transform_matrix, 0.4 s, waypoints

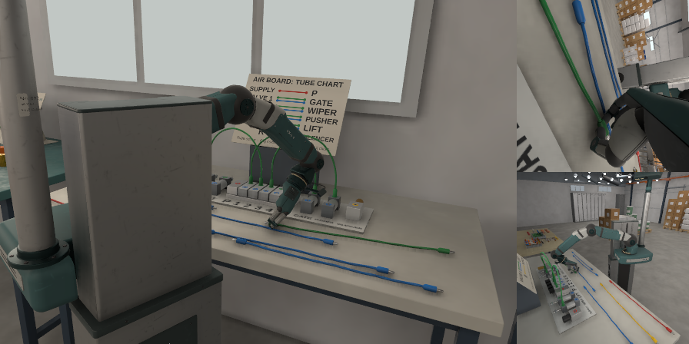R 39 -482 0, 43 25 -87, -49 87 0, 1, tips 19 36 106, 18 60 107, 7 44 69. Base. Camera -711 320 502, 68 -67 -29, -69 -72 4
matrix: -0.755 -0.492 0.433 0.039 -0.424 0.871 0.249 -0.482 -0.500 0.005 -0.866 0.000; gripper: 0.001; thumb: 0.019 0.036 0.106; index: 0.018 0.060 0.107; middle: 0.007 0.044 0.069
base: 0.000 0.000 0.000

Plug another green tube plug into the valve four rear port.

matrix: -0.753 -0.493 0.436 0.039 -0.427 0.870 0.247 -0.484 -0.501 0.000 -0.866 0.002; gripper: 0.000; thumb: 0.020 0.052 0.096; index: 0.022 0.044 0.097; middle: 0.007 0.044 0.064
